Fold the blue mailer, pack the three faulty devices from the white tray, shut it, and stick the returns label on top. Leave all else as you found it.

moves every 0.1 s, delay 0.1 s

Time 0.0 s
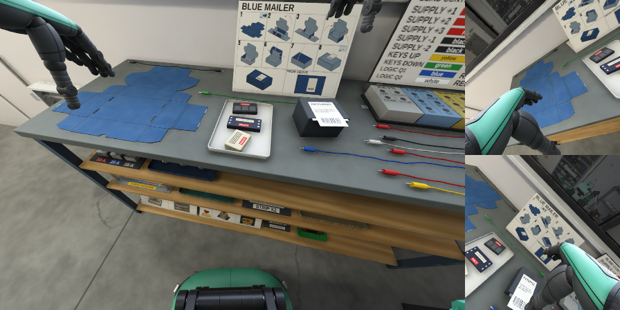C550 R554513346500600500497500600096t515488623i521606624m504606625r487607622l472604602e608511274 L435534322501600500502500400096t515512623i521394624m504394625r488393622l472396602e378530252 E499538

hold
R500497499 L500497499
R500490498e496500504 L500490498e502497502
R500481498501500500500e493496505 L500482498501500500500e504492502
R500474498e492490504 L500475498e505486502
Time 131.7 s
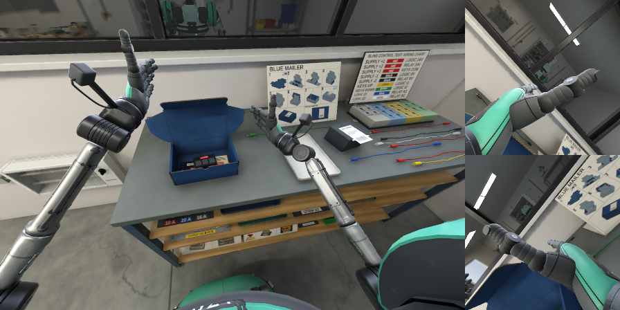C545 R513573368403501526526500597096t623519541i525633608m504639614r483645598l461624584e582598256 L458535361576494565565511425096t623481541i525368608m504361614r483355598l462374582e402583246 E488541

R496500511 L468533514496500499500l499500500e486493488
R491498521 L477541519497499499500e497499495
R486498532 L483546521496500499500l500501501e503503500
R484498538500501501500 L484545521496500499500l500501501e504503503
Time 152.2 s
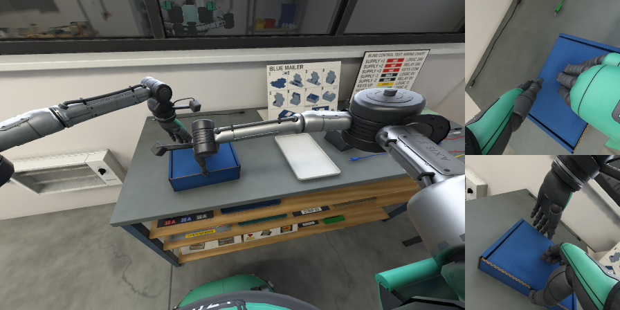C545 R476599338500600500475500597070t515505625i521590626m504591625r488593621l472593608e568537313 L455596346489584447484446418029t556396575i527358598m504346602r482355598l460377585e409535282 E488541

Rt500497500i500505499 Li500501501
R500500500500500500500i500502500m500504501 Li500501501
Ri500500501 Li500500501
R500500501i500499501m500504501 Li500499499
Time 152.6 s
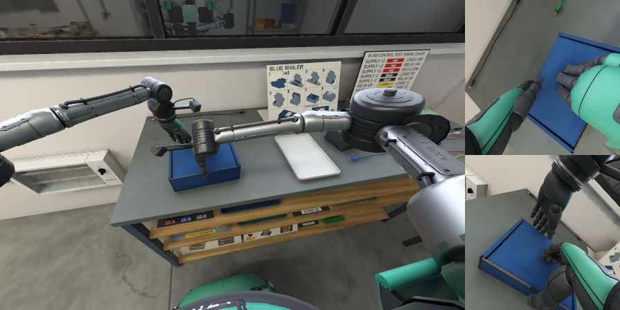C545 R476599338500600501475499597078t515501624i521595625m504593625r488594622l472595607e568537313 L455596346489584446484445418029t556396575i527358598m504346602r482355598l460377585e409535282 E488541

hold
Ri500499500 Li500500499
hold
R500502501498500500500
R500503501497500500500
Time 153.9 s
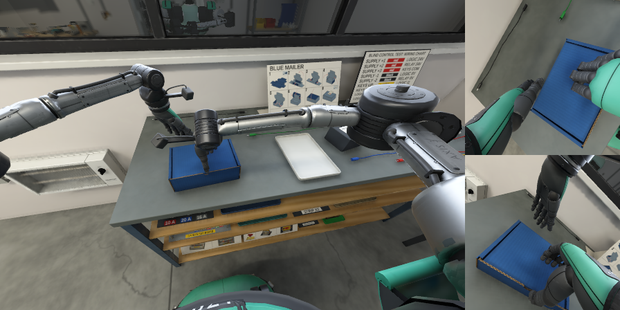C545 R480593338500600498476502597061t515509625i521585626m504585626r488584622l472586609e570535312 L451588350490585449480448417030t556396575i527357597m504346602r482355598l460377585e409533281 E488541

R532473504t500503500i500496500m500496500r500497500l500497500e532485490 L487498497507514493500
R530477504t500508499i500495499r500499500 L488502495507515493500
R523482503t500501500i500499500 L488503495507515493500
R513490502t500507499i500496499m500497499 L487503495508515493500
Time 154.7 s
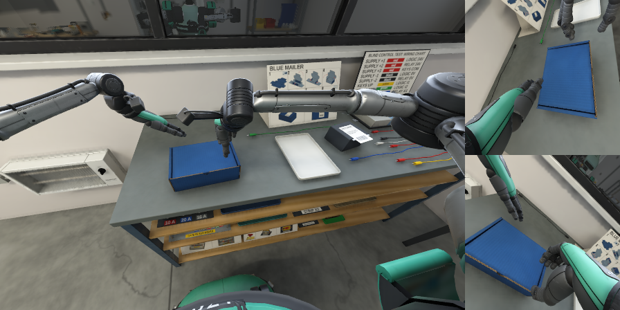C545 R494581340500600498475502597049t515515624i521579625m504579625r488580622l472582609e586529307 L440589348491596474438474426030t556396575i527357597m504346602r482355598l460377585e394538269 E488541

L488502494507515493500
L488502494507515493500
L487503495508515492500
L486504495508515492500
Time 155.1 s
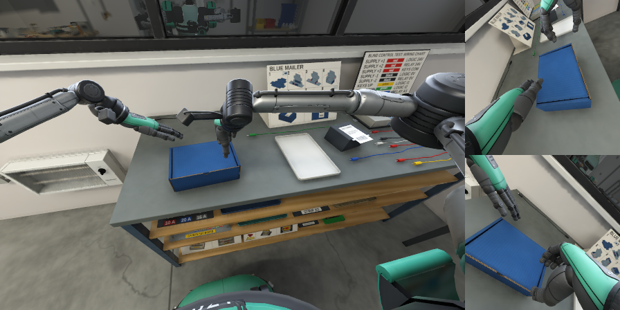C545 R494581340500600498475502597050t515514624i521580625m504579625r488580622l472582609e586529307 L435590347497599486421489440030t556396575i527357597m504346602r482355598l460377585e389541263 E488541

L487504495507515493500
L487503495507515494500
L487503495507515493500
L487503495507515493500
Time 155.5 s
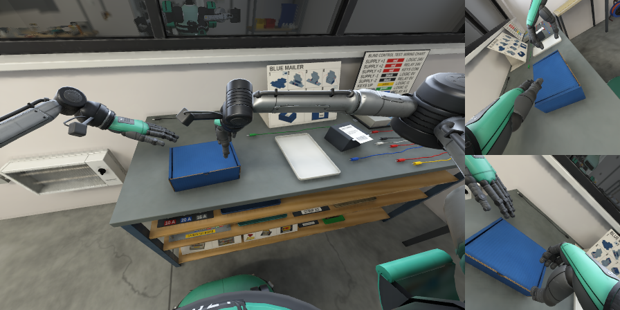C545 R494581340500600498475502597050t515514624i521580625m504579625r488580622l472582609e586529307 L430591345506600497409504458030t556396575i527357597m504346602r482355598l460377585e386544259 E488541

L487503495507514493500
L492502497504509496500
L497501499501504499500
L501500500500501500500
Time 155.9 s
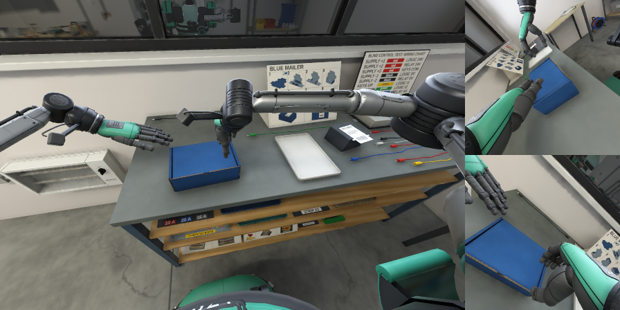C545 R494581340500600498475502597050t515514624i521580625m504579625r488580622l472582609e586529307 L426592344514599504404514474030t556396575i527357597m504346602r482355598l460377585e386547257 E488541

hold
B500499500
B500492500
B500481500
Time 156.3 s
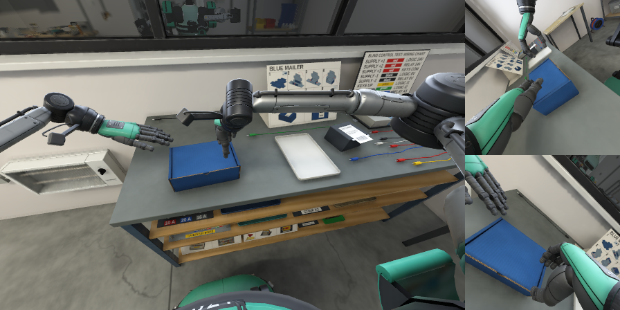C545 R494581340500600498475502597050t515514624i521580625m504579625r488580622l472582609e586529307 L426592344514599504404514475030t556396575i527357597m504346602r482355598l460377585e386548257 E488541

B500472500
B500475500
B500486500
hold
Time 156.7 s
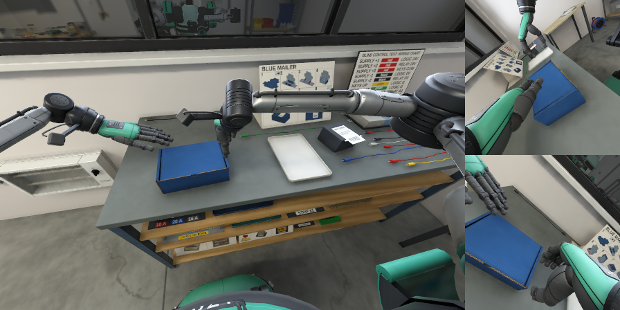C545 R493581340500600498476502597050t515514624i521580625m504579625r488580622l472582609e583529306 L425592344513599503404514474030t556396575i527357597m504346602r482355598l460377585e383547256 E488541

hold
hold
hold
hold
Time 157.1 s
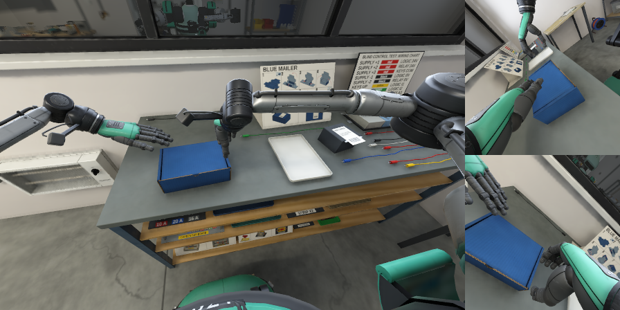C545 R494581340501600498475502597050t515514624i521580625m504579625r488580622l472582609e588529307 L426593344514599504404515474030t556396575i527357597m504346602r482355598l460377585e388547257 E488541

hold
hold
hold
hold
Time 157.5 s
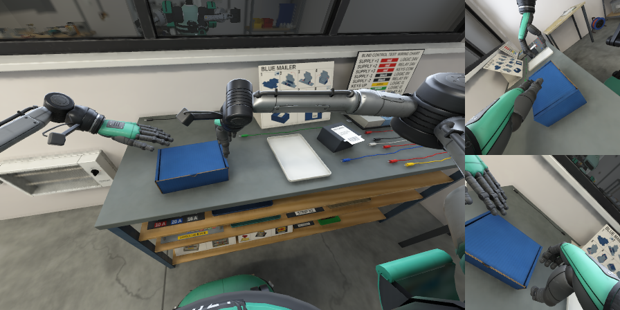C545 R494581340500600498476502597050t515514624i521580625m504579625r488580622l472582609e586529307 L426592344514599504404514474030t556396575i527357597m504346602r482355598l460377585e386548257 E488541

hold
R516501501503500501500t500506500i500495500m500495500r500494500l500495500 L491499498
R531502502506499502500t500511500i500489500m500489500r500489500l500490500 L480498497
R544502502508499503500t500508500i500492500m500492500r500492500l500493500 L474498496
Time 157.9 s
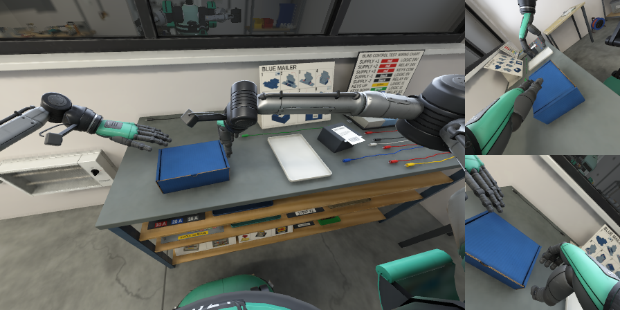C545 R498581341500600501475499597044t515517624i521577625m504576625r488577622l472579609e588529306 L423592344514599504404514474030t556396575i527357597m504346602r482355598l460377585e386547256 E488541

R550502502510499503500t501510498m500498499r500496500l500495500 L477498496500501500500
R554503503510499503500t500499500i500499500m500499500r500498500 L485499497
R554504504510499503500t500501500i500497500m500497500r500497500l500497500
R554504504510499503500t500508499i500494499m500498500
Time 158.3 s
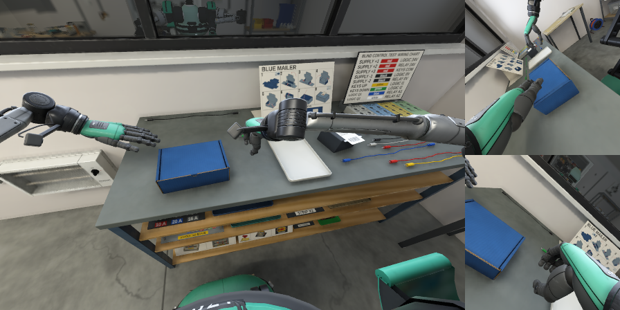C545 R518582343495599515474484595030t515525624i521570625m504570625r488570622l472572609e608532291 L415592343514599504404515475030t556396575i527357597m504346602r482355598l460377585e385547256 E488541

R554504503510499503500t502525492i500486496m500494498
R554504503510499503500t500499501i500500501m500499501
R554504504511499503500t500504500i500497500m500497500
R554504504511499503500t499487504i500506502m500502501
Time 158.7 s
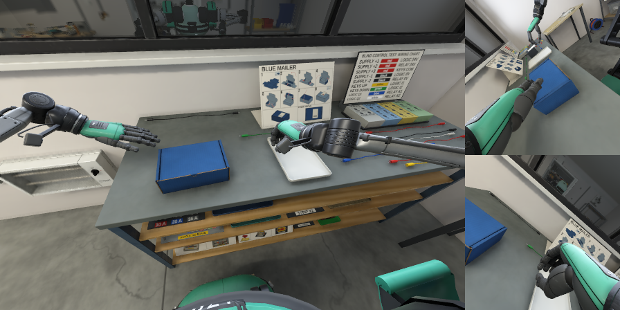C545 R540584345490595529474469591014t516536622i521563625m504566625r488568622l472570609e623534267 L415592343514599504404514475030t556396575i527357597m504346602r482355598l460377585e385547256 E488541

R554504504510499503500e510498444 Le500500500
R554504504510499504500e505500450
R554503505511499504500e502502455
R554504504510499503500e499507462
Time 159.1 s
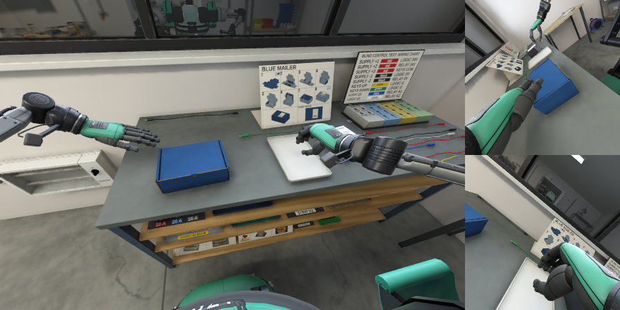C545 R563585347485589543474454585025t515527624i521566625m504568625r488568622l472570609e628533243 L415592343514599504404514475030t556396575i527357597m504346602r482355598l460377585e385547256 E488541

R554504504510499503500e497514467
R554504504511499504500
R553505503510499504500
R552504503510499504500
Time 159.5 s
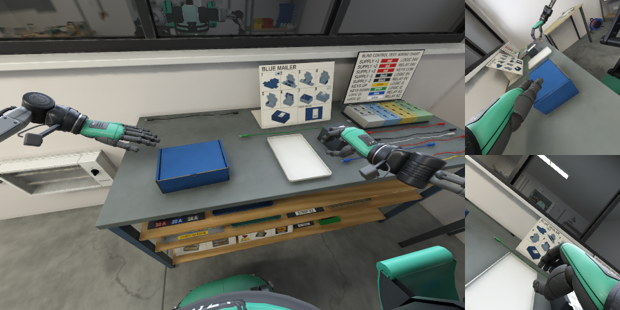C545 R586587349480580556475440577025t515527624i521567625m504568625r488568622l472570609e627538229 L415592343514599504404514475030t556396575i527357597m504346602r482355598l460377585e385547256 E488541

R553504504510499503500
R553505504511499503500
R553505504511499503500
R553505505511499503500
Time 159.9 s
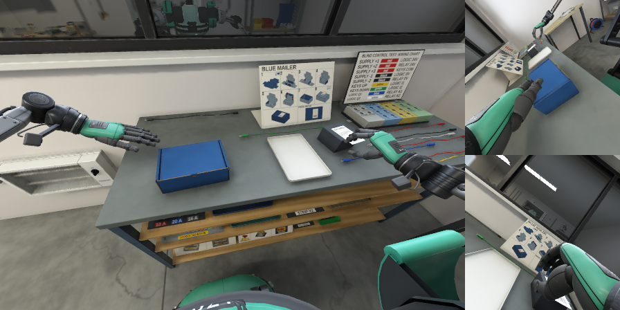C545 R608588351475570567477429566025t515527624i521567625m504568625r488568622l472570609e624548224 L415592343514599504404514475030t556396575i527357597m504346602r482355598l460377585e385547256 E488541

R553504505510499503500e498518516
R553504505510499503500e498517522
R551505504510499504500
R541503503508499503500e499511527
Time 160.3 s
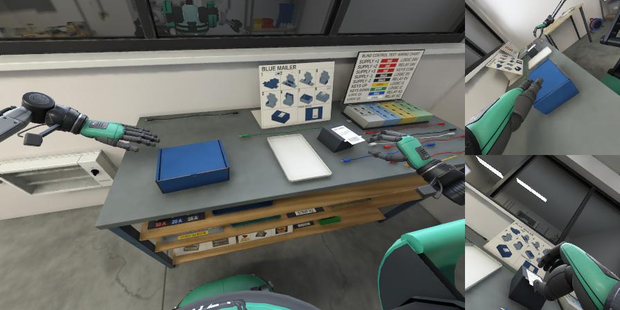C545 R630590354471558576480418554025t515527624i521567625m504568625r488568622l472570609e623556230 L415592343514599504404514475030t556396575i527357597m504346602r482355598l460377585e385547256 E488541

R530501502506500501500e491526519
R522501503504500501500e485533516
R513503502e489524513
R505501501501500501500
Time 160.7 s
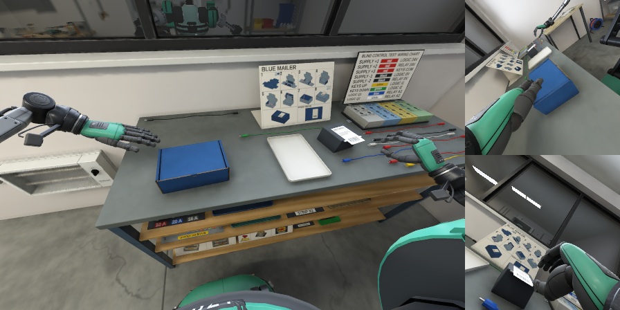C545 R642590355468550580482414547025t515527624i521567625m504568625r488568622l472570609e620565239 L415592343514599504404514475030t556396575i527357597m504346602r482355598l460377585e385547256 E488541

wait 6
R500499500
hold
hold
hold
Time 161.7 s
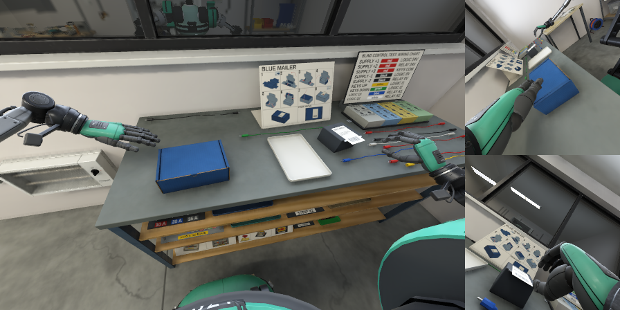C545 R642590355468550581482413547025t515527624i521567625m504568625r488568622l472570609e619567241 L415592343514599504404514475030t556396575i527357597m504346602r482355598l460377585e385547256 E488541

hold
R502499499
R504498497500500499500
R507497494500501499500e503493496
R509495491500501498500e505490494
R512493490500501498500e505488493
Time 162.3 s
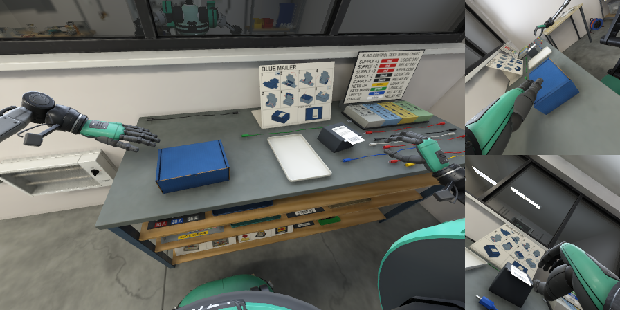C545 R644590354469550581482413547025t515527624i521567625m504568625r488568622l472570609e620566240 L415592343514599504404514475030t556396575i527357597m504346602r482355598l460377585e385547255 E488541

R513491489500501498500e507486493
R514490489500501497500e507483493
R514487489500501496500e508481494
R514485489500501497500e508478495
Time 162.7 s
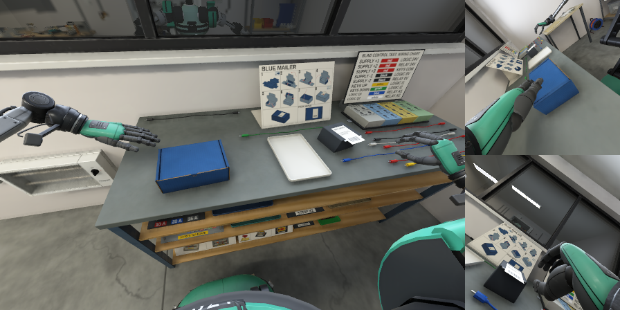C545 R649586350472551581479414547025t515527624i521567625m504568625r488568622l472570609e622560237 L415592343514599504404514475030t556396575i527357597m504346602r482355598l460377585e385547255 E488541

R512484491500500497500e508477498
R510483494500500496500e508476500
R507483497501499496500e506475501
R504484501501499497500e505475504
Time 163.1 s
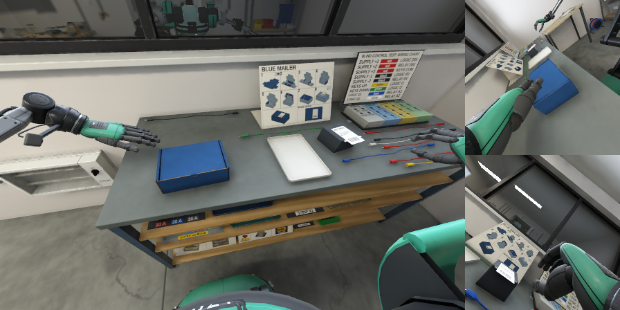C545 R655580346475552581475415547025t515527624i521567625m504568625r488568622l472570609e625551236 L415592343514599504404514475030t556396575i527357597m504346602r482355598l460377585e385547256 E488541

R501485504501498498500e504476508
R497487507501498498500e504476511
R494492509500498499500e503479512
R492496512500498500500e502483515
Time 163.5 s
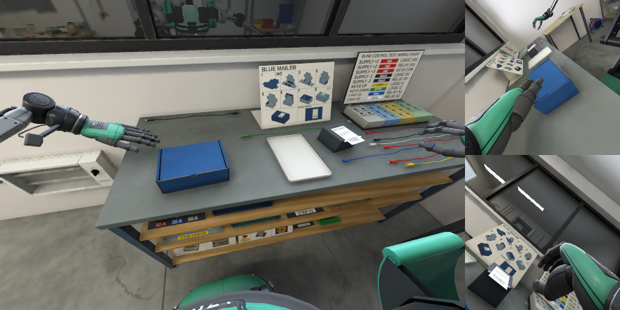C545 R655574348475552582471416545025t515527624i521567625m504568625r488568622l472570609e628541239 L415592343514599504404514475030t556396575i527357597m504346602r482355598l460377585e385547256 E488541

R490500513501497500500e501487518
R488504513501498501500e501490517
R487509513500499502500e500492517
R487513512500499503500e499496517
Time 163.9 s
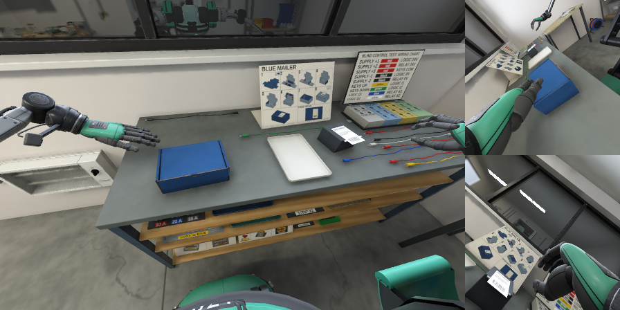C545 R651574352472552581470415544025t515527624i521567625m504568625r488568622l472570609e628535246 L415592343514599504404514475030t556396575i527357597m504346602r482355598l460377585e385547255 E488541

R488515510500499503500e499498517
R488519508499500503500e499501514
R489519507499501503500e499503513
R490519505499501504500e498504511
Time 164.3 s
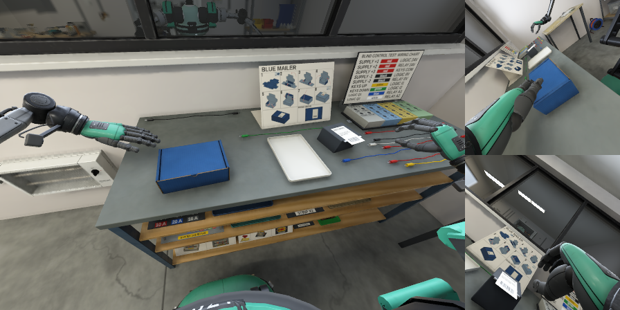C545 R645580357469551580474414544025t515527624i521567625m504568625r488568622l472570609e627534253 L415592343514599504404514475030t556396575i527357597m504346602r482355598l460377585e385547256 E488541

R492518503499501503500e499504510
R494517501499502503500e499506509
R495516500
R496512500500501502500
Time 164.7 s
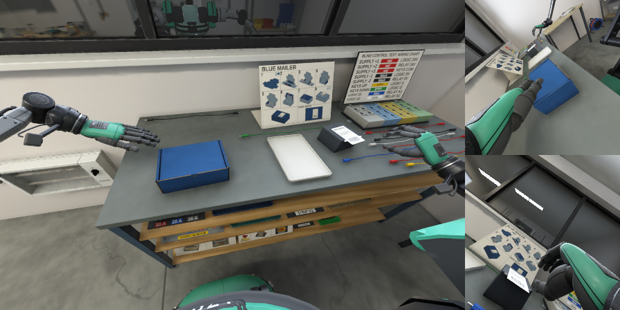C545 R642588358468550580479414546025t515527624i521567625m504568625r488568622l472570609e626536257 L415592343514599504404514475030t556396575i527357597m504346602r482355598l460377585e385547256 E488541

R497509500500501502500
R499506500
hold
hold
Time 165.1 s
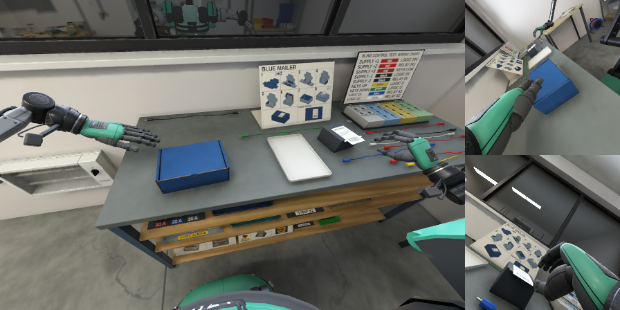C545 R641592358468550581482413546025t515527624i521567625m504568625r488568622l472570609e626537259 L415592343514599504404514475030t556396575i527357597m504346602r482355598l460377585e385547256 E488541

hold
R496508507499500500500
R492517514
R490521520
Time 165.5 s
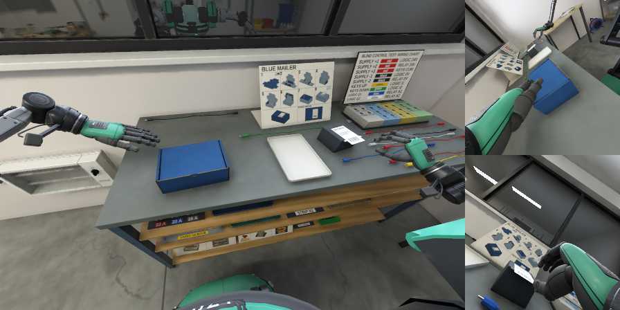C545 R640595360468550580482413547025t515527624i521567625m504568625r488568622l472570609e625538260 L415592343514599504404514475030t556396575i527357597m504346602r482355598l460377585e385547256 E488541

R491518521
R491512520
R492506518
R493503516
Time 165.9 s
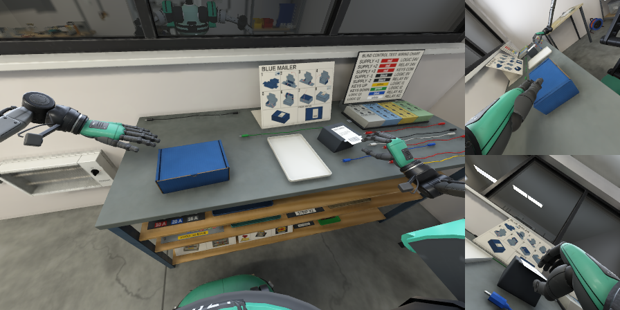C545 R636601368468550580482414547025t515527624i521567625m504568625r488568622l472570609e621545269 L415592343514599504404514475030t556396575i527357597m504346602r482355598l460377585e385547255 E488541

R494502515
R496501510
hold
hold
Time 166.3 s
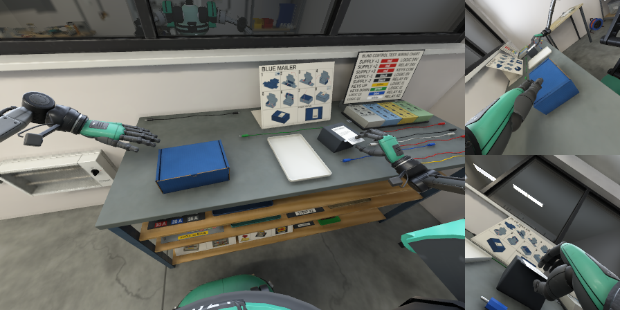C545 R634602374468550580482414547025t515527624i521567625m504568625r488568622l472570609e618548273 L415592343514599504404514475030t556396575i527357597m504346602r482355598l460377585e385547255 E488541

hold
hold
Rt500503500i500497500m500498500r500497500l500497500
Rt500505500i500495500m500495500r500495500l500495500
Rt500505500i500495500r500495500l500495500
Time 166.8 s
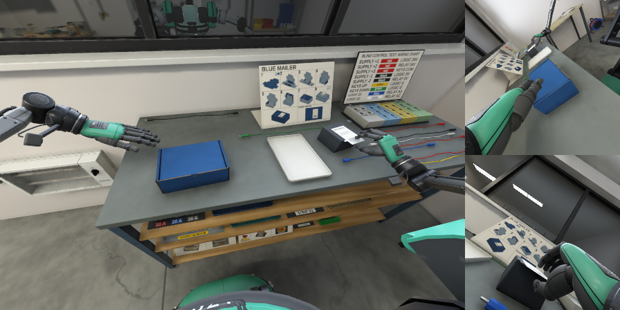C545 R634602374468550580482414547024t515527624i521566625m504567625r488567622l472570609e618548273 L415592343514599504404514475030t556396575i527357597m504346602r482355598l460377585e385547256 E488541

Rt500504500i500494500m500495500r500495500l500494500
Rt500504500i500494500m500495500r500495500l500494500
Rt500504500i500494500m500495500r500495500l501494500
Rt500504500i500494500m500495500r500495500l501494500
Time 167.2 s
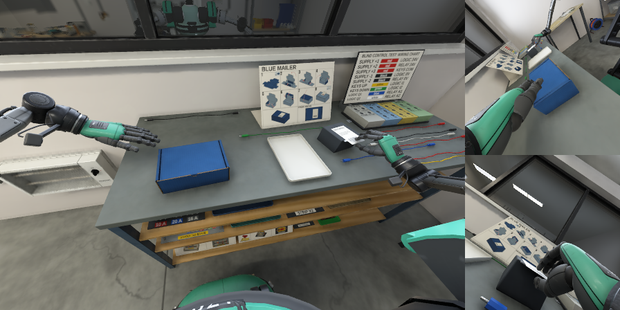C545 R634602374468550580482414547012t515533624i521559626m504561625r488560622l472562610e618548273 L415592343514599504404514475030t556396575i527357597m504346602r482355598l460377585e385547256 E488541

Rt500504500i500494500m500495500r500495500l500494500
Rt500504500m500495500r500495500l500495500
Rt500505500i500498499m500495500r500495500
Rt499506500m500496500
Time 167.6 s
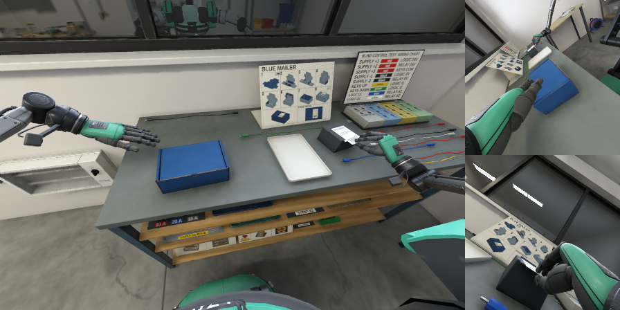C545 R634602374468550580482414547002t516537625i521553626m504554625r488554622l472555610e619548273 L415592343514599504404514475030t556396575i527357597m504346602r482355598l460377585e385547256 E488541

Rt500505498i500495498m500499499r500496500l500496500
Rt500510496i500492498m500498498r500496500l500496500
Rt501516494i499490497m500496497r500498499
Rt502518493i499490496r500497499
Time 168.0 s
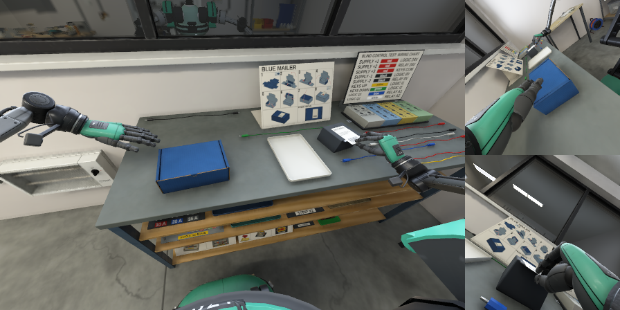C545 R634602374468550580482413547000t515537625i521552626m504553625r487550622l472551610e619548273 L415592343514599504404514475030t556396575i527357597m504346602r482355598l460377585e385547256 E488541

Rt502519493
R500499501r501497499
R499494502t502517494r501496498
R499486504m501497499
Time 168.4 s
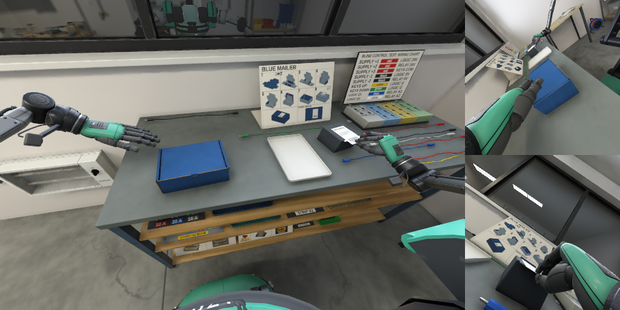C545 R634602374468550580482413547000t515538625i521551625m504552625r487549622l472549610e619548273 L415592343514599504404514475030t556396575i527357597m504346602r482355598l460377585e385547256 E488541

R498480505r501497499
R498477506
R497474507
R497472506
